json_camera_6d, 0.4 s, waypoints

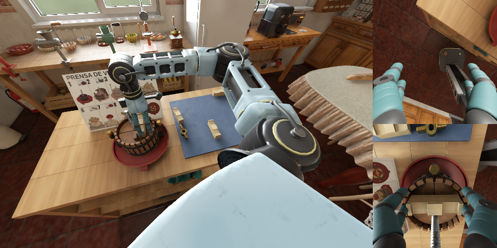R -173 -14 513, 0 62 78, 27 75 -60, 97, tips 19 -57 131, 19 57 131, -19 59 130, -19 -59 130. L -412 218 132, 0 62 79, 72 -55 43, 112, tips 19 66 131, 19 -66 131, -19 -66 131, -19 66 131. Base. Head -44 52. Camera 584, 0 -61 -79
{"right": {"position": [-0.173, -0.014, 0.513], "rotation": [0.964, -0.207, 0.167, 0.266, 0.754, -0.600], "gripper": 0.097, "thumb": [0.019, -0.057, 0.131], "index": [0.019, 0.057, 0.131], "middle": [-0.019, 0.059, 0.130], "ring": [-0.019, -0.059, 0.130]}, "left": {"position": [-0.412, 0.218, 0.132], "rotation": [-0.694, -0.567, 0.443, 0.720, -0.548, 0.427], "gripper": 0.112, "thumb": [0.019, 0.066, 0.131], "index": [0.019, -0.066, 0.131], "middle": [-0.019, -0.066, 0.131], "ring": [-0.019, 0.066, 0.131]}, "base": [0.000, 0.000, 0.000], "head": [-0.768, 0.908]}

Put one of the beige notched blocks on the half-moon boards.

{"right": {"position": [-0.173, -0.005, 0.524], "rotation": [0.964, -0.206, 0.168, 0.266, 0.755, -0.600], "gripper": 0.097, "thumb": [0.019, -0.057, 0.132], "index": [0.019, 0.056, 0.131], "middle": [-0.019, 0.029, 0.132], "ring": [-0.019, -0.030, 0.132]}, "left": {"position": [-0.412, 0.218, 0.132], "rotation": [-0.694, -0.568, 0.442, 0.719, -0.548, 0.427], "gripper": 0.112, "thumb": [0.019, 0.066, 0.131], "index": [0.019, -0.066, 0.131], "middle": [-0.019, -0.066, 0.131], "ring": [-0.019, 0.066, 0.131]}, "base": [0.000, 0.000, 0.000], "head": [-0.767, 0.908]}
